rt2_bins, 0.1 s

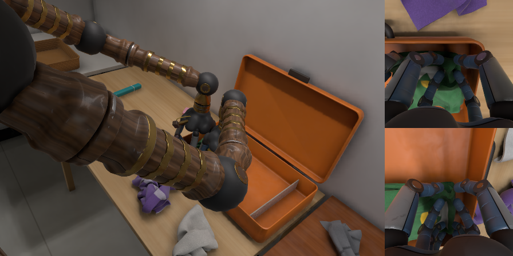R 687 -64 68, -12 0 -99, -70 71 8, 37, tips 0 -28 179, 28 0 179, 0 28 179, -28 0 179. L 687 69 68, -12 0 -99, -70 71 8, 36, tips 0 28 179, 28 0 179, 0 -28 179, -28 0 179. Base. Camera 85 -579 850, 53 59 -61, 78 -62 8

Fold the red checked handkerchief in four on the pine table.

0 128 128 131 128 128 128 207 128 128 128 129 128 128 128 129 128 127 128 128 128 128 131 128 128 128 207 128 129 128 129 128 128 128 127 128 127 128 128 128 128 128
